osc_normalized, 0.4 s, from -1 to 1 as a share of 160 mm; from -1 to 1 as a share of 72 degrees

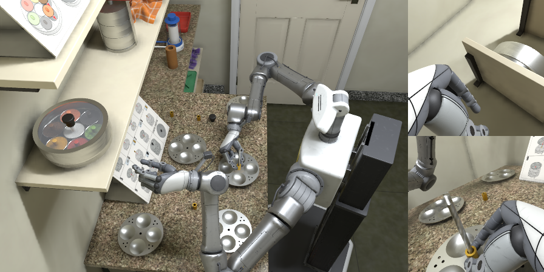R 355 112 905, -65 38 -66, 50 87 0, 4, tips 16 36 134, 18 64 135, 7 49 68, -11 47 60. L 520 489 1288, 100 -5 6, -2 -91 -41, 11, tips 15 -31 134, 16 -70 136, 7 -47 80, -11 -44 71. Base. Camera 45 922 2141, 32 -55 -77, -89 -46 -4

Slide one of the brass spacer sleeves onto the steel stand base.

[0.000, 0.000, 0.000, 0.000, 0.000, 0.000, 0.88, -0.008, -0.052, 0.014, -0.006, 0.052, 0.015, 0.000, 0.000, 0.000, 0.000, 0.000, 0.000, 0.000, 0.000, 0.000, 0.000, 0.000, 0.000, 1.00, 0.002, -0.051, -0.014, 0.007, 0.055, -0.015, 0.001, -0.003, -0.012, 0.003, -0.004, -0.008, 0.000, 0.000, 0.000]
